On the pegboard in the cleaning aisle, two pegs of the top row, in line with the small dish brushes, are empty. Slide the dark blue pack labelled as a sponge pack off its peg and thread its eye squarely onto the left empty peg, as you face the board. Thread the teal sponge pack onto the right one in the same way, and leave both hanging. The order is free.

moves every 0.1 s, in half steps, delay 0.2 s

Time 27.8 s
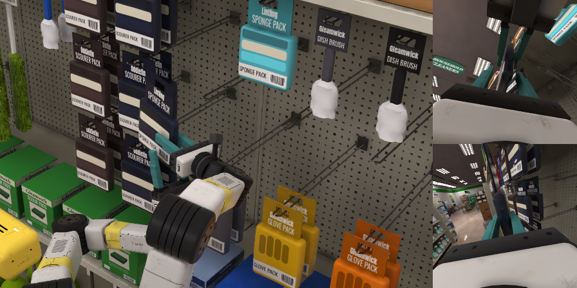C529 R473717648439497579579500561029e487690516 L473726648480405526579500561060e407809661

hold
hold
hold
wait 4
R499498497500502500527
hold
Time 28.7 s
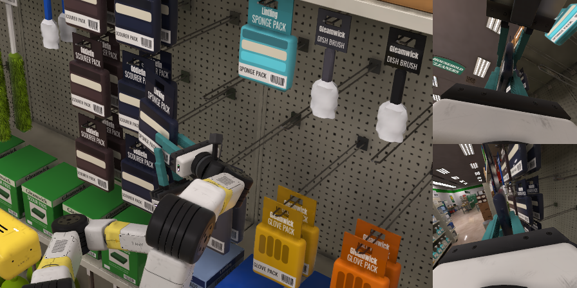C529 R473717648439497579579500561028e487690516 L474726648480405526579500561028e407809661

hold
hold
hold
hold
hold
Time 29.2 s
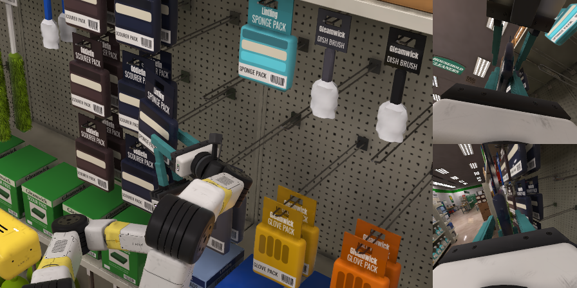C529 R473717648440497580580500560055e487690515 L473726648480406526579500561029e407809661

hold
R508500486500500500530
R518500473
R532500455
R545498439 L500496496
R549488438502502501500 L502488496
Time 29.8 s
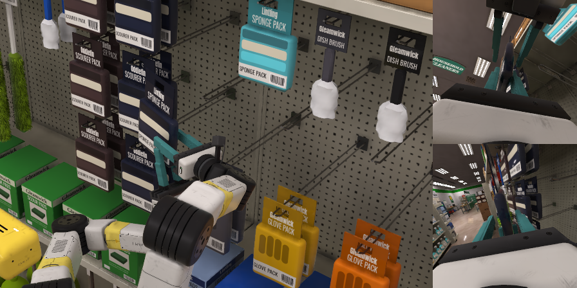C529 R477717643440497580580500560071e485689512 L473726648480405526579500561029e407809661

R548476446506504502500 L503476497501498498500
R546454463509508504500 L508454497499494497500
R543432479513512505500 L512432496498490499500
R544416488514516508500 L516416498498488499500
R544406492516518509500 L518410499497488497500
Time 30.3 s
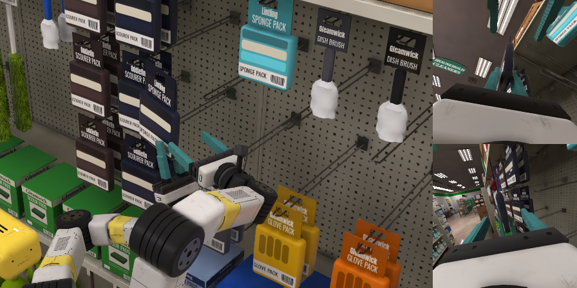C529 R490708632445490583583499555085e480689505 L475716648478406526576500565029e412803663

R546400493518520510500 L519406497497488497500
R544400492518520510500 L519406497496488498500
R542408492517520507500 L517406496496488498500
R540414493517518507500 L518406499496488498500
R533428494514514508500 L524410506496488498500
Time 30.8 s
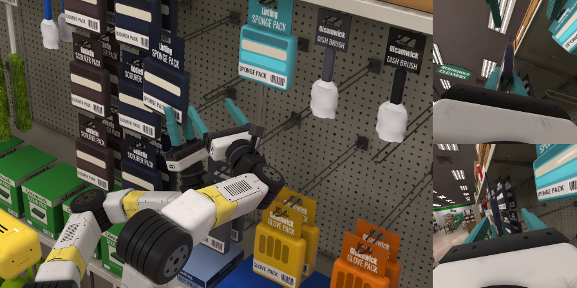C529 R503682630462474589592498539085e475689500 L481691648472408526568499573029e425786663

R524446495510512506500 L529420514498490499500
R516462494507508503500 L534436527498492499500
R509476495506504502500 L540452540498494499500
L538470544
L532484537
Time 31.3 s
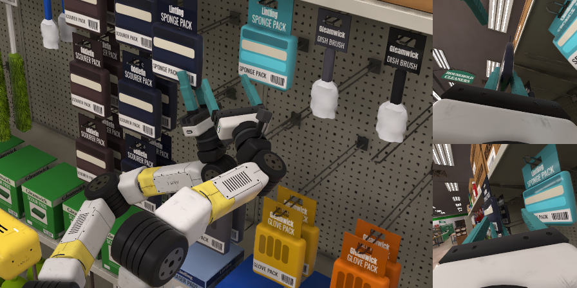C529 R509668630471464589595500530085e474689499 L489671655467409525561500579029e437773660

R497498497 L522492526
L514496514
L504498506
hold
hold
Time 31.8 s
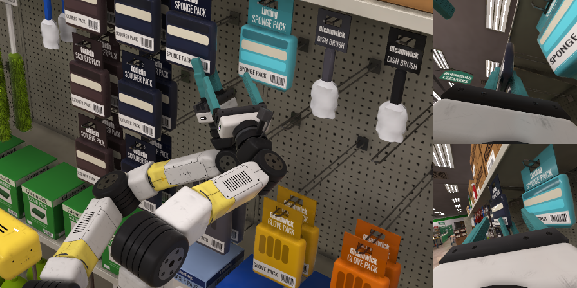C529 R510668630472464589595500530085e474689499 L495669662468409525561500579029e440771659

hold
hold
L505498504
L512498512
L516498518
L516498520
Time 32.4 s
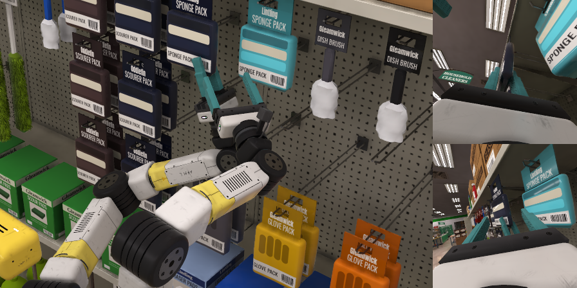C529 R510668630472464589595500530085e474689499 L496669663468409525561500579029e441771659

L516500520
L516500520
L516502520
L516504518
L518504520
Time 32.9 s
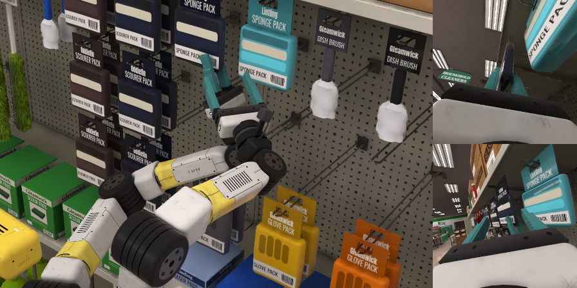C529 R510668630472464589595500530085e474689499 L501670670468409525561500579029e445771657

L517502522
L516502520
L515502517
L510504513
L505506509
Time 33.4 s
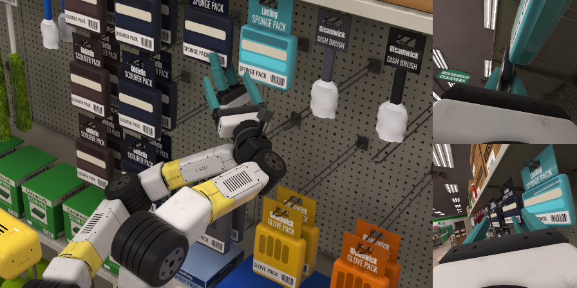C529 R510668630472464589595500530085e474689499 L507671676468409525561500579029e449771655

L501504503
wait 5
L497498497
hold
hold
hold
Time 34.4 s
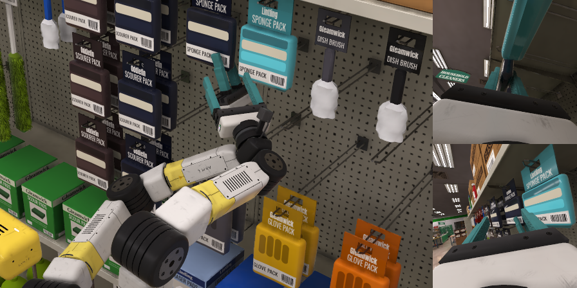C529 R510668630472464589595500530085e474689499 L507673677468409525561500579029e450771655

L497498497500500500540
L497498497500500500540
L498498499500500500540
L498498499502500501540
L499498497502500501540
L497498497500500500529
hold
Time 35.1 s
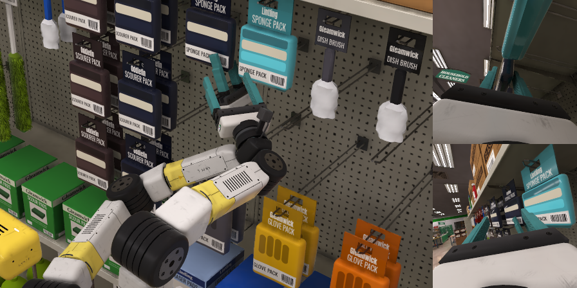C529 R510668630472464589595500530085e474689499 L507673678468409525561500579051e449771655

hold
hold
hold
L500502496497500501500
L502510494494500504500
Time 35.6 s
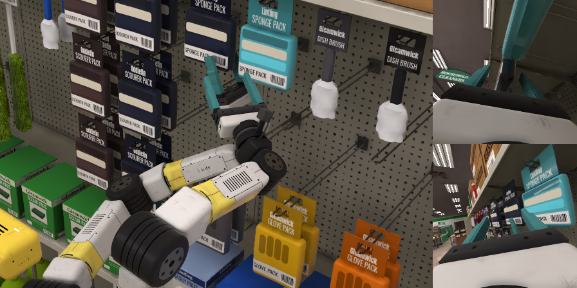C529 R510668630472464589595500530085e474689499 L507672677468409525561500579080e449771655

L504522491490500509500
L509534484484500513500
L507544477480498516500
L503550467480498516500
L490546457485500511500
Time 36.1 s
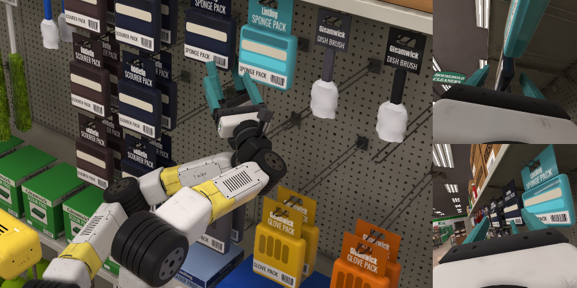C529 R510668630472464589595500530085e474689499 L509679675475409534561513578080e446778658

L477534445491500505500
L464524435497500503500
L455522425
L453518426
L460514436
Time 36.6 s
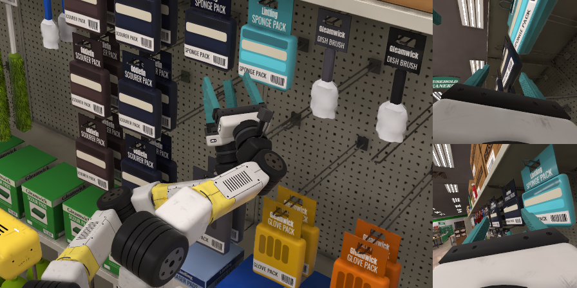C529 R510668630472464589595500530085e474689499 L504689661483412544559527576080e440785660

L470512453
L481508468
L488502482
L495500491
hold
